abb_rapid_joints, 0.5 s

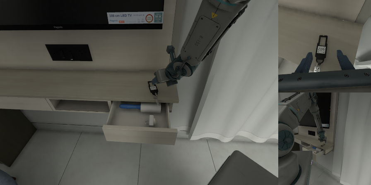R joints -74 46 -9 107 147 16 36, 292 592 819, 18 63 -76, 94 -33 -5, 62. Torso joints 489. Camera -122 231 1229, 46 59 -66, 77 -64 -4
MoveAbsJ [-74.1,45.5,-9.0,107.4,147.3,16.2,35.7], vmax, fine, tool0;
g_MoveTo 62.4;
Set_torso [489.4];

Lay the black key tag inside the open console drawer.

MoveAbsJ [-90.4,51.0,-23.1,100.4,155.8,8.2,47.5], vmax, fine, tool0;
